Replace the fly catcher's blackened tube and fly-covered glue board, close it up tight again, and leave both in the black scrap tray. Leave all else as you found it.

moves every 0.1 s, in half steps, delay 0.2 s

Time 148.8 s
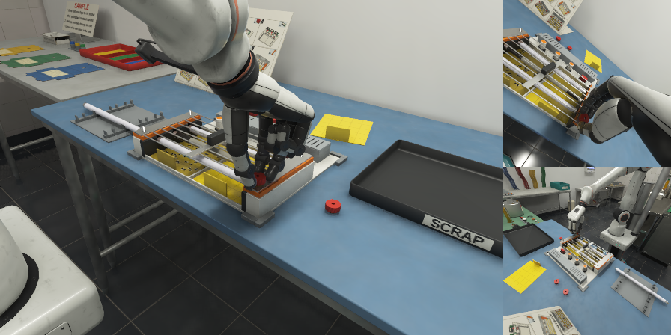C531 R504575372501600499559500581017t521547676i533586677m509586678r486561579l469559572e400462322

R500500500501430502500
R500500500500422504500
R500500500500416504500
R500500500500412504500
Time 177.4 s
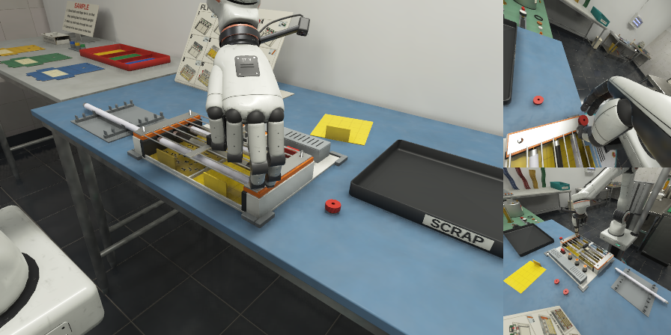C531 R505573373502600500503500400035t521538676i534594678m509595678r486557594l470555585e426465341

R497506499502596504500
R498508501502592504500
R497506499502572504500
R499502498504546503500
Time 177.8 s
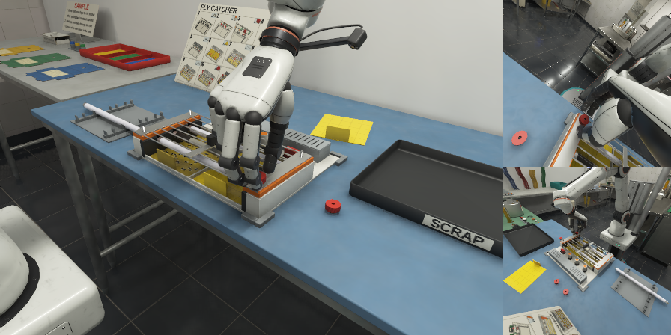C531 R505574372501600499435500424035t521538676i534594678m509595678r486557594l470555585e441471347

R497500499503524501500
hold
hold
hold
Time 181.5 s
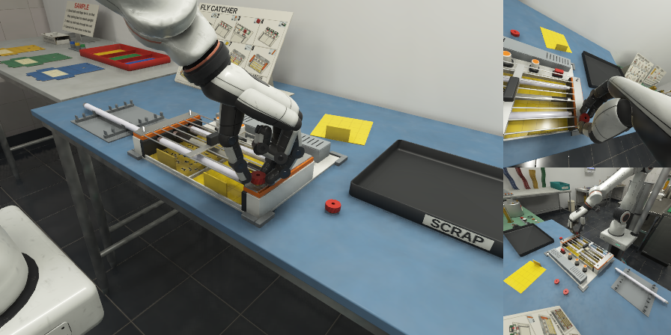C531 R504575373500600499595500532018t523547676i533586677m509587677r486561579l469560572e392464316

R503502496501480502500
R503502496501478502500
R503502496503478501500
R503502496503476501500
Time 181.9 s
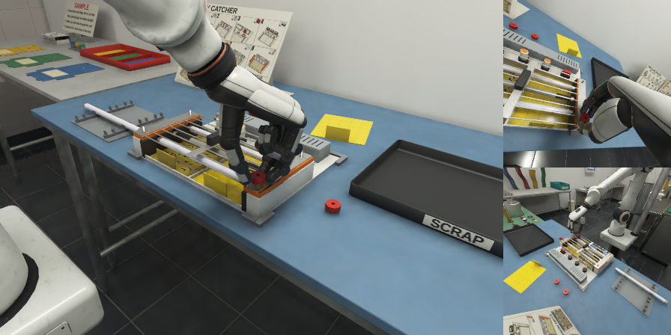C531 R504575372500600499588500547018t523548676i533586677m509587677r486561579l469560572e392463317

R501500497500474500500t496511497
R502500499500470500500
R504502498501466502500
R504502498502462504500
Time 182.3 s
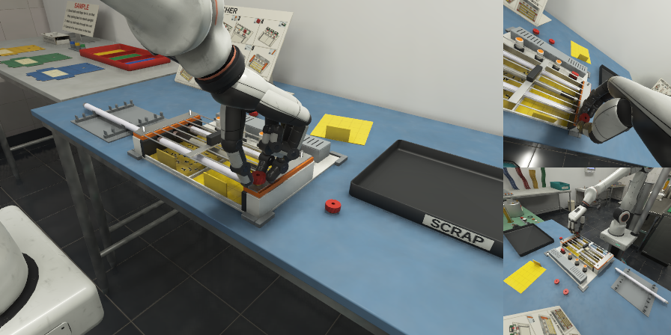C531 R504575372501600499578500563018t522548676i533586677m509588677r486561579l469560572e394463319

R504500498503458501500
R504500498503450501500
R504500498501442502500
R504500498501434502500
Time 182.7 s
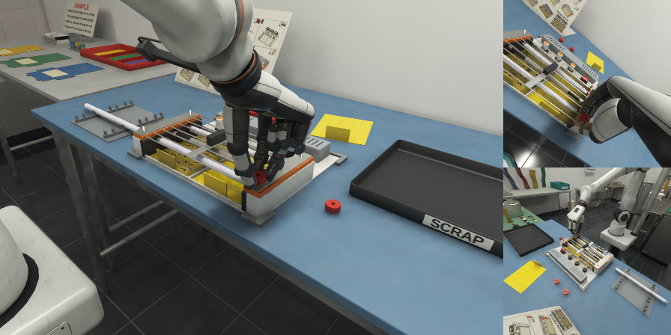C531 R504575372501600499556500583018t521547676i533586677m509588678r486561579l469560572e400462322

R504500500502428504500
R504500500502422504500
R504500500500416504500
R504500500500412504500
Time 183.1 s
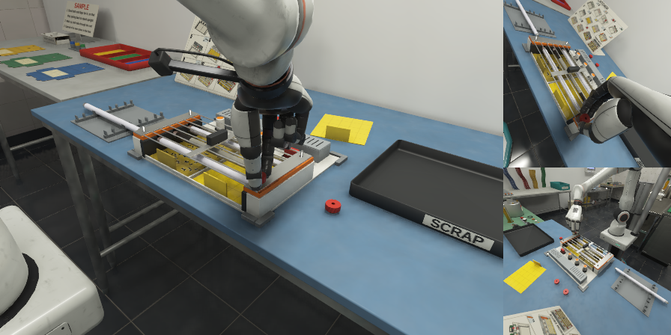C531 R504575372502600500510500600018t521547676i533585677m509588678r486561579l469560572e415462325

R504498500500414504500t500512496
R503496501500424504500
R504496503499446503500
R501498502499468503500
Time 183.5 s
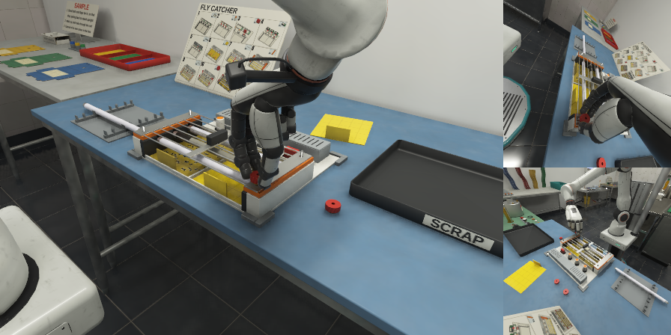C531 R504574372502600501448500585018t520548676i533585677m509588678r486561579l469560572e434466329

R501498502499486503500
hold
hold
Rt501510497m500492496
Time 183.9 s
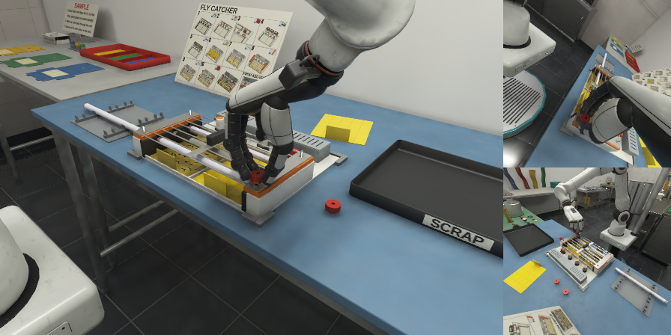C531 R505574372501600501425500567018t520548675i533586677m509589678r486561579l469560572e441468331

R500496500
R499492498
R500486496
R500480496
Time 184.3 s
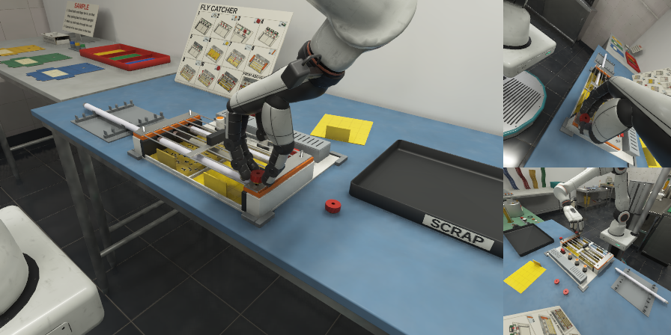C531 R505574372501600500426500567018t521548676i533586677m509588678r486561579l469560572e441468332

R500474496498502501500
R503462496498508501500
R517456489500516500500
R550466466500522500500
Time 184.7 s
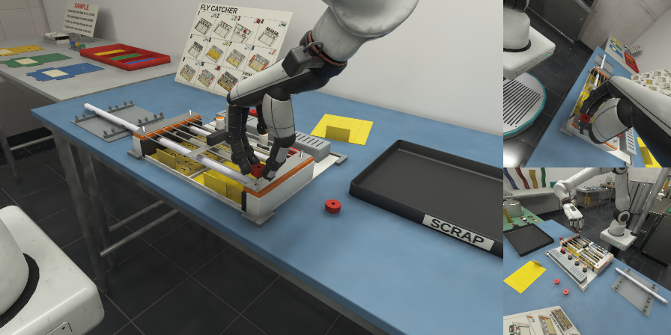C531 R505570371500600500426500567018t521548676i533586677m509588677r486561579l469560572e440468331

R575488450500524500500
R585518444500524500500
R571546451500520500500
R543576470499516498500
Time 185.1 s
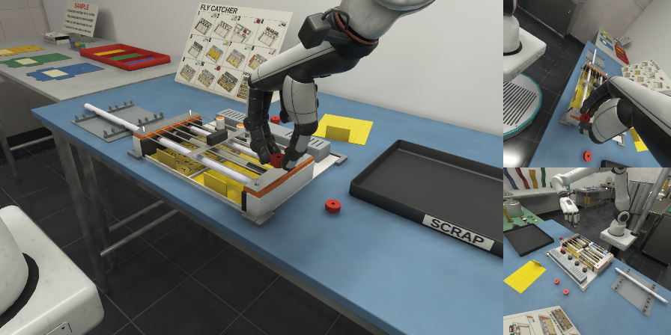C531 R515563365500600500437500578018t521548676i533586677m509588677r486561579l469560572e442469329

R517590486499512498500
R504580495
R499562498500504496500
R496542500
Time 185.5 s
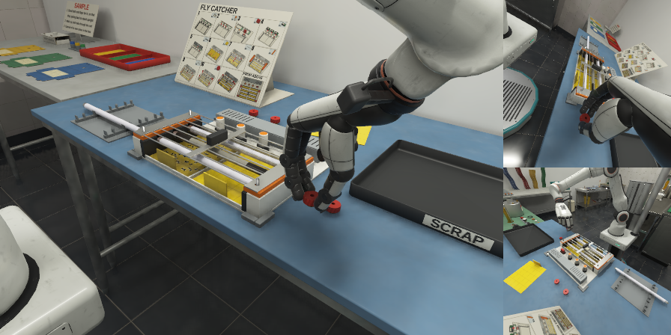C531 R525578358498600500448499585018t521548676i533586677m509588677r486561579l469560572e453474326

R496528500501502497500t501511497i499496498
R498520501
R498514501
hold
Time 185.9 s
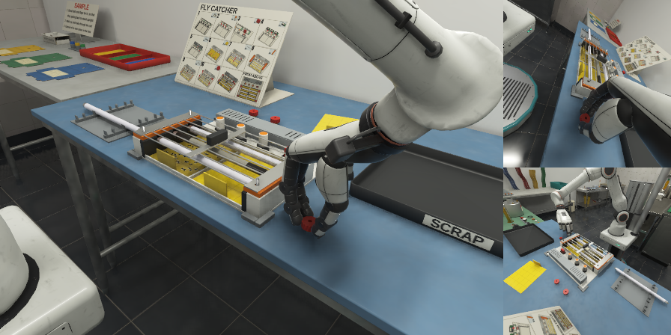C531 R526588357500600500450500586018t521548676i533586677m509588677r486561579l469560572e456476326

R497500499
hold
hold
R497500499
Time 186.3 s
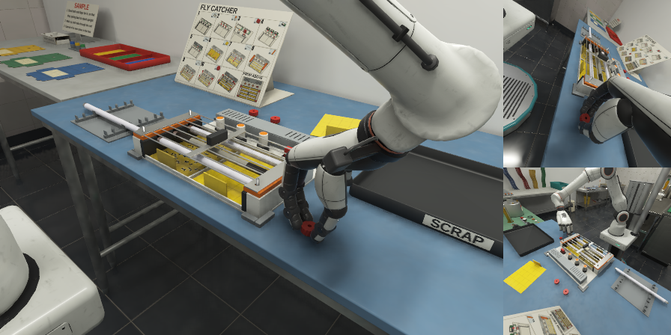C531 R526590358500600500450500586018t521548676i533586677m509588677r486561579l469560572e457476326

R498504501
R498506501
R497498499
R497498499
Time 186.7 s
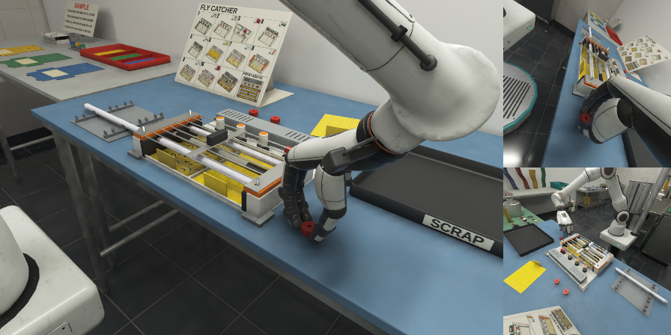C531 R526591358500600500450500586018t521548676i533586677m509588677r486561579l469560572e457476326

hold
hold
hold
hold
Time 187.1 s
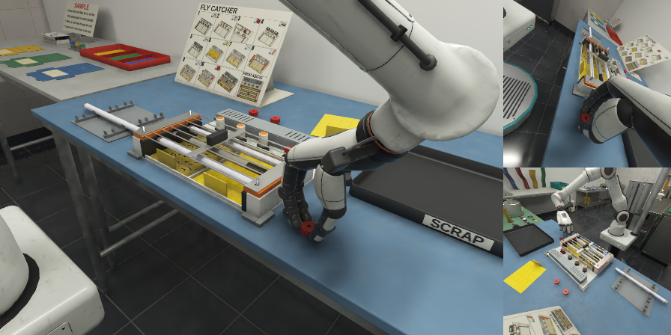C531 R525590358500600500450500586018t521548676i533586677m509588677r486561579l469560572e457476326

Rt500508498i500498500m500495499
Rt500502500i500499500m500499500
Rt500499500i500501500m500501500
Rt500499500
Rt500498500i500502500m500502500
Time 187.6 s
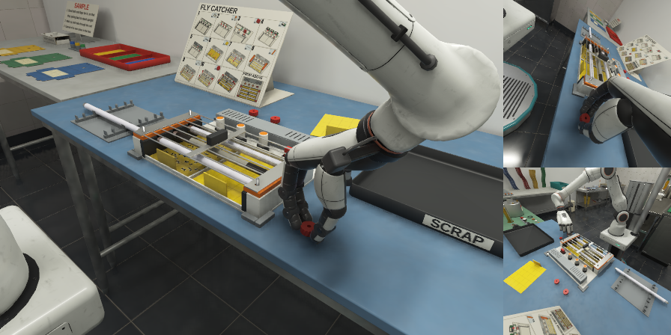C531 R525590358500600500450500586019t521547676i533586677m509589678r486561579l469560572e457476326

R498498501t500498500i500503500m500502500
R500486500t500492500i500507500m500507500r500499502l500499502
R500468500t500491500i500508501r500498506l501498505
R499440498r500498505l502496506
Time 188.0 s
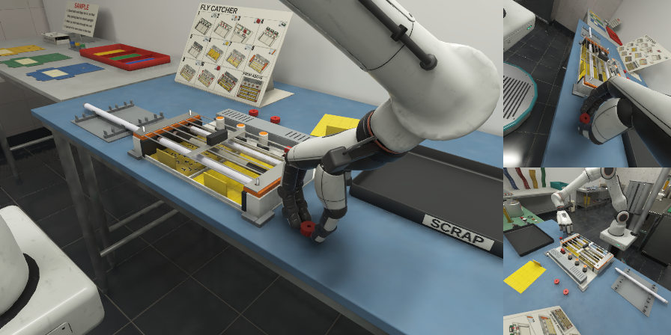C531 R525590358500600500450500586025t521544676i533589677m509591678r486561579l469560572e457476326

R495416503r500498509l500499506
R487404514500498500500r500500506l500499503
R477410529498494501500i501501500r499500505l500500502
R460432552499490503500r500500503l501500502
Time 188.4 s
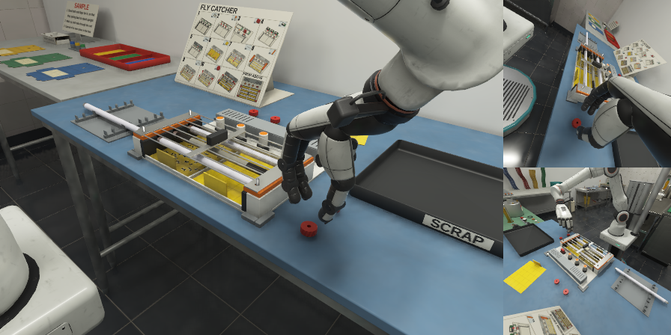C531 R525576358501600501450500586039t521536676i533596678m509597678r486558588l469557579e452473326

R444462572501488502500i500501500r500500503l501500502
R436484583502486504500r500499502l500500502
R433494585502484504500r500499502l500500502
R434498584502484504500l500500502
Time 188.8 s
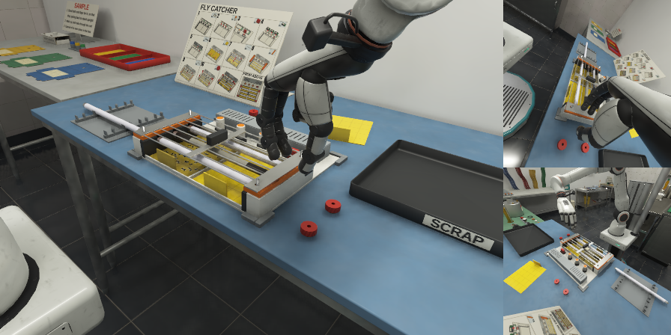C531 R516563371501600501443500582040t521536676i534597678m509597678r486558593l470556582e443469329

R433498585504484503500
R434500582504484503500l501499501
R434500584504486503500l501499501
R434500584504486503500
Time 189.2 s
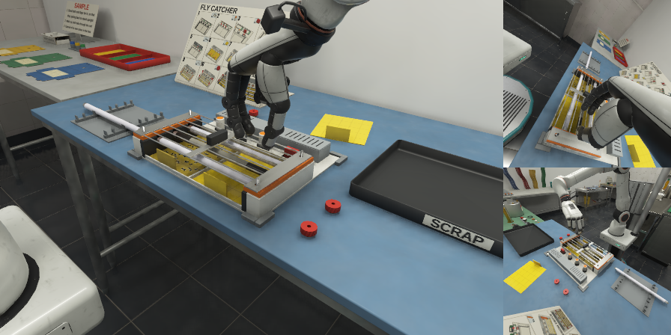C531 R501563389499600501433499575040t521536676i533597678m509597678r486557594l469556584e437467333

R437502580504486503500
R446516568504488503500
R459534550504490503500
R478540526
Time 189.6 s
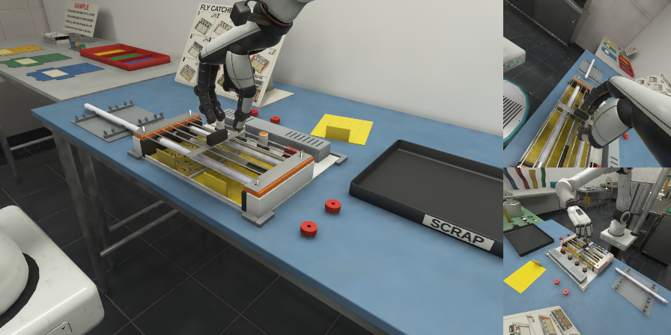C531 R488564407498600501426497567040t521536676i533597678m509597678r486557594l470555584e434467338

R494538506
R499530498
R498524496
R499512498502500499500
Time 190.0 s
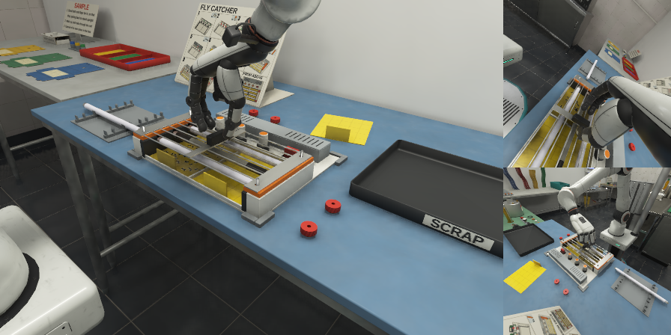C531 R484572412497600502424496564040t521536676i533597678m509597678r486557594l470555584e436468342

hold
hold
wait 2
R501496497t500503500i500495500m500496500
hold
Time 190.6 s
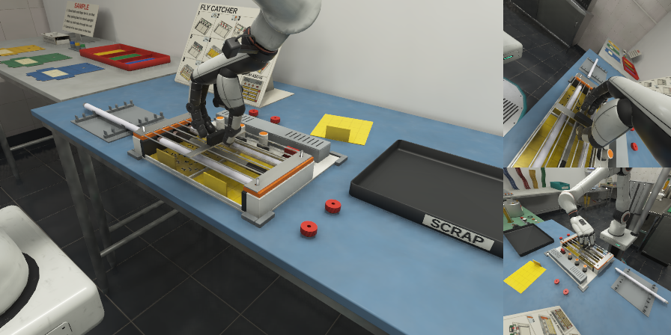C531 R484575412497600503424496564040t521536676i533597678m509597678r486557594l470555584e437468342

Ri500495500m500496500
R499498498t500503500i500495500m500496500
Ri500495500m500496500
Rt500503500i500495500m500496500
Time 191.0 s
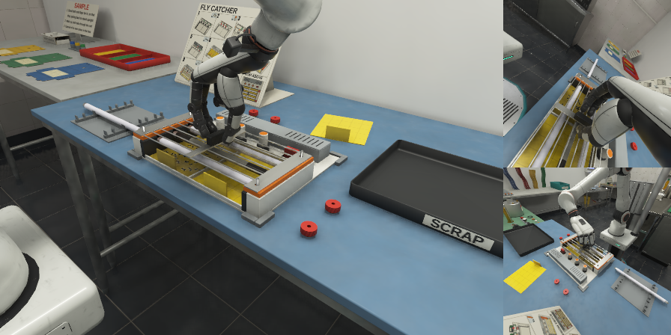C531 R484574412497600503424496564032t521539676i533592678m509593678r486557594l470555584e437468342

Rt500503500i500495500m500496500
Ri500495500m500496500
Rt500503500i500495500m500496500
Rt500503500i500498500m500496500
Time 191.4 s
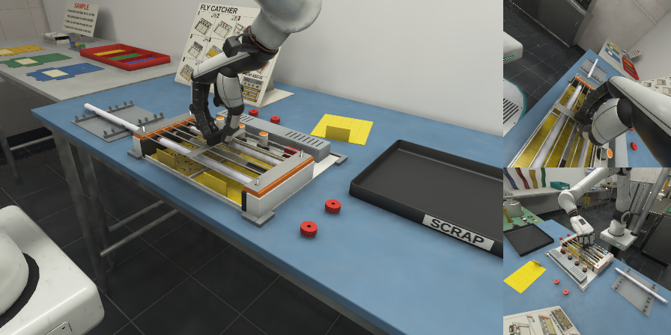C531 R484574412497600503424496564022t521542676i533585678m509587678r486557594l470555584e437468342

Rt500503500i500500499m500496500
Rt500503500m500496500
Rt500503500i500501500m500501500
Rt500504501m500501500
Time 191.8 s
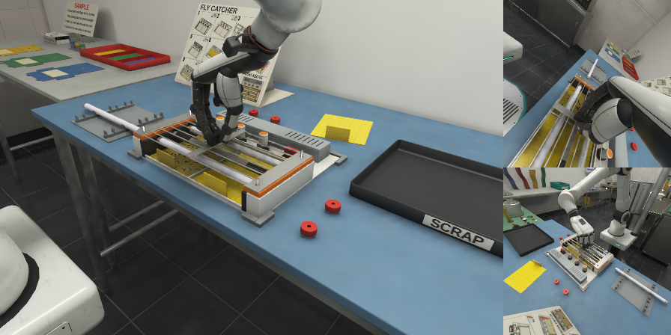C531 R484574412497600503424496564016t521546676i534583678m509583678r486557594l470555584e436468342

Rt500499500i500501500m500499499
R499498498t500506498i499497499m500495498r500500498l500500499
R499494498t501513495i499494498m500492497r500500496l501500496
R499488498t502518494i499491497m499490496r500500496
R499478498m499490496r500500496l501501496
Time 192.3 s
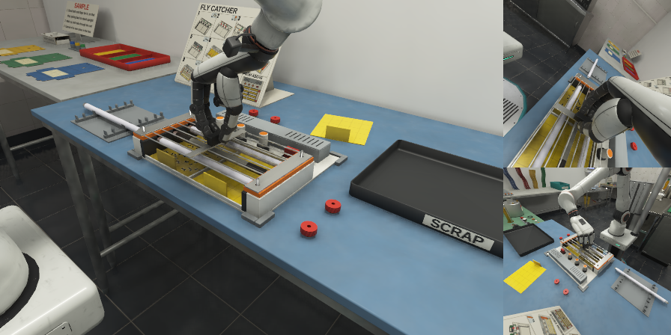C531 R484574412497600503424496564013t521548676i533583677m509582678r486557593l470555584e437468342

R499472498r500500496l501501496
R499470498r500500496
R499474498r500501496l500501497
R501484497m500489495r500501496l500501497
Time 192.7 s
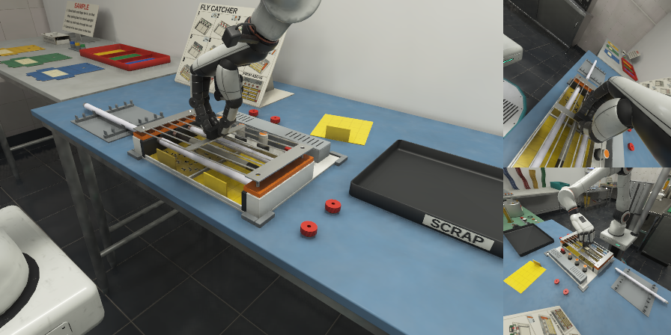C531 R484570412497600503424496564011t522550675i534582677m509582678r486557588l471556578e435468341

hold
Rr499501496l500501497
hold
hold
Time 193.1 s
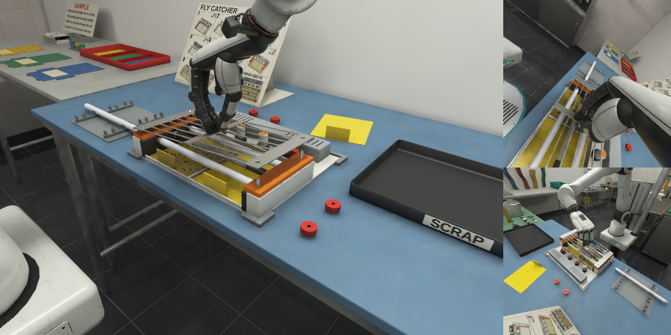C531 R484568413497600503424496564011t522551675i534583677m510582678r487557583l470557575e434467341

R499498498r500502499l500501499
R497498499
R497492499
R498486501r499502499
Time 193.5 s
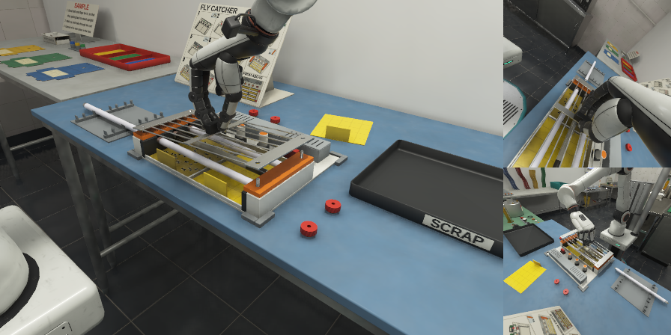C531 R484568413497600502424496564011t522550675i534583677m510582678r486559580l469559573e434467341

R498484501
R499484498
hold
hold
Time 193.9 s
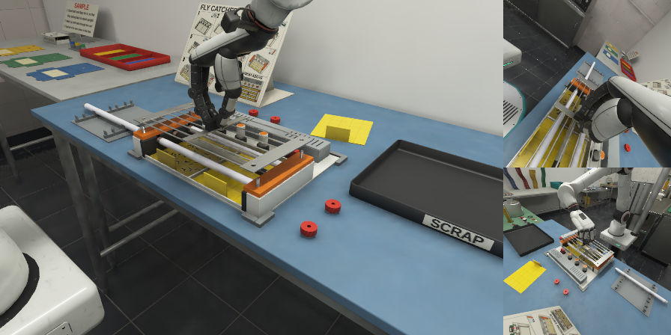C531 R483566413497600503424496564011t523550675i534583677m510581678r485561580l469559572e434467341

hold
hold
R495488507
R489482522
R476484548
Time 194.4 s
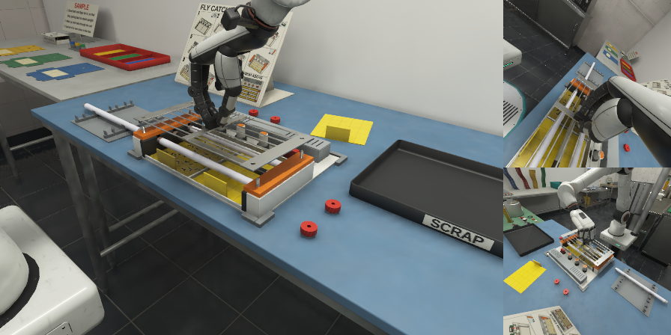C531 R484565413497600503424496564011t523550675i534583677m510581678r485561580l469559572e434467340

R464492572t500515495
R458496589
R455496593
R455496593
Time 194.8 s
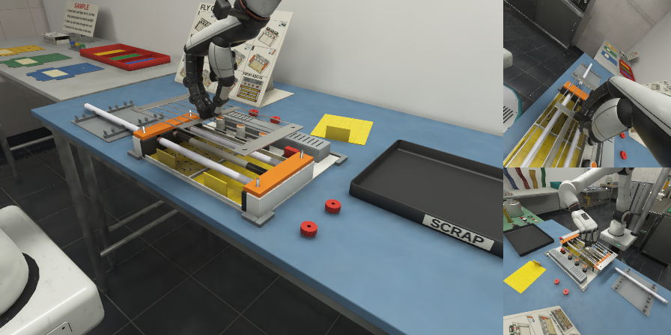C531 R479563423497600502424496564011t523550675i534583677m510581678r485561580l469559572e433468344

R455496596
R456496595
R455496593
R456496595
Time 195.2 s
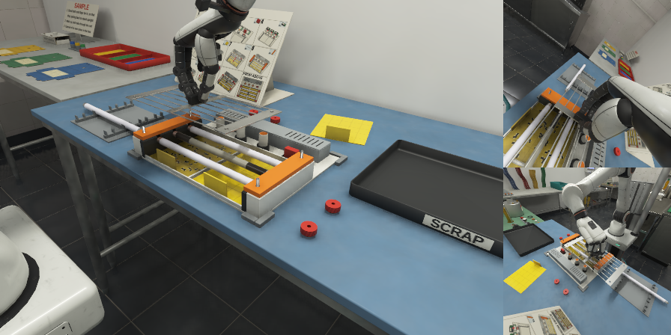C531 R469563444497600501423497564011t522550675i534582677m510581678r485561580l469559572e434471353

R456496595
R456496595
R455496596
R455496596
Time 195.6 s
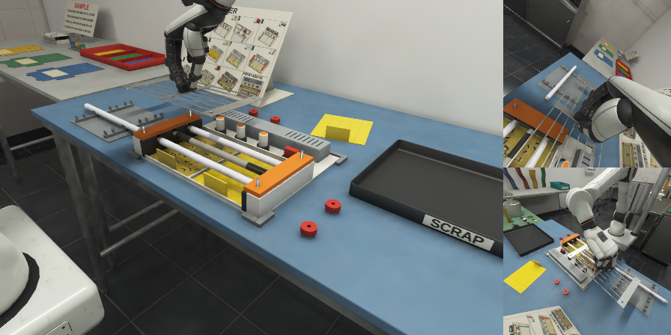C531 R460563465496600501423497564011t522550675i534582677m510581678r485561580l469559572e435476364

R457496597
R457496597
R456498595
R456500595
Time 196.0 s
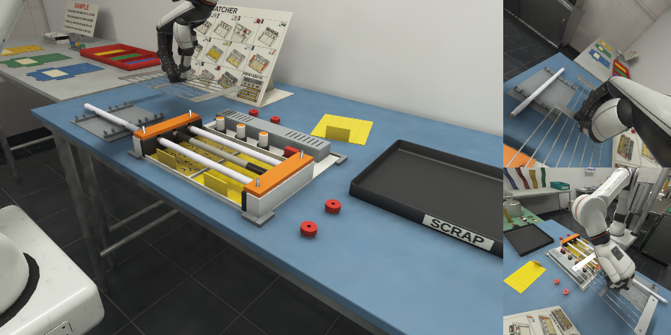C531 R450563487496600501423497564011t522550675i534582677m510581678r485561580l469559572e435485377

R461510590
R472544566
R484576536
R494582515
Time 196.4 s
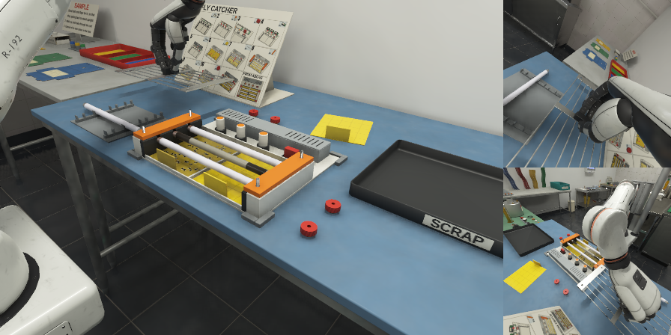C531 R440564508496600501423497564011t522550675i534582677m510581678r485561580l469559572e435501393

R499568503
R504552498504500498500t499515496m499489495
R503534496
R503522496
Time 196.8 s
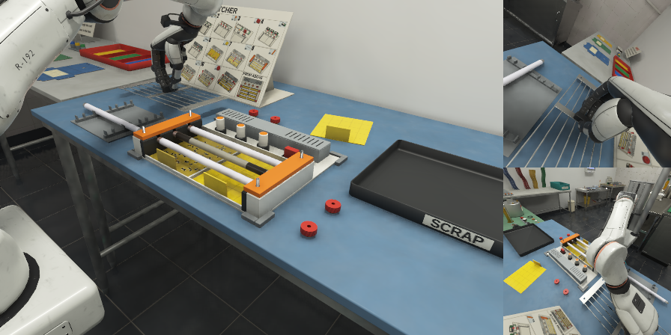C531 R438581513496600502424496564011t522550675i534582677m510581678r485561580l469559572e435508398

R503514496
R501506497
hold
R501498497
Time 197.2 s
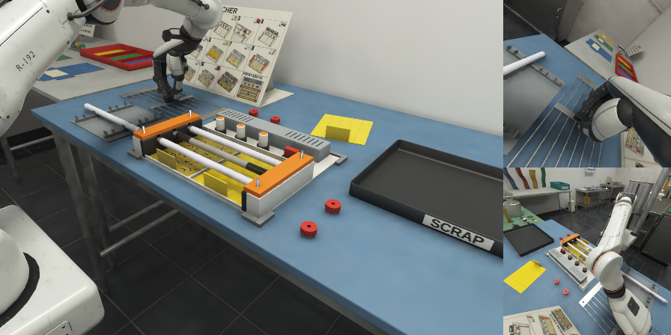C531 R438588513497600502423496564011t522549676i534582677m510580677r485561580l469559572e435509398

hold
R501500497t500512496i499495498m499492496
Rt500504499i500498500m500497499
Rt500499500i500501500m500501500
Rt500499500i500501500m500501500
R501498497t500498500i500502500m500502500
R501486497t500498500i500503500m500502500
R501468497t500494500i500506500m500507500r500499502l500499502
R501440497t500490500i500512500m500513500r500498506
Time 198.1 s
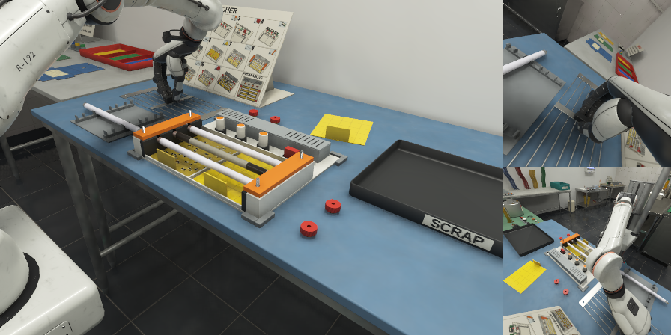C531 R438588513497600503423496564015t522547676i534583677m510582678r485561580l469559572e435509398

R501420493t500485500i500516501m500517500r500498505l501497507
R505408479m499513500r500498509l501499504
R509414458l501498507
R515436432i500502500r500499506l501499506
